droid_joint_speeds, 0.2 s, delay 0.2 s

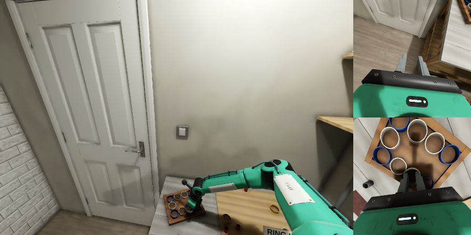R joints 68 51 -108 87 73 -41 9, 592 -332 807, 20 14 -97, 58 -82 0, 19. L joints 38 58 -92 125 -6 -52 76, 435 189 863, 63 -27 -73, -40 -91 -1, 30. Torso joints 773. Base. Camera 140 -38 1605, 85 -38 -35, -41 -91 0

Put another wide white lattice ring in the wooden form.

[-0.04, -0.03, 0.00, -0.05, 0.00, 0.03, -0.01, 0.80, 0.00, 0.00, 0.00, 0.00, 0.00, 0.00, 0.00, 0.73, 0.000, 0.000, 0.000, 0.00]
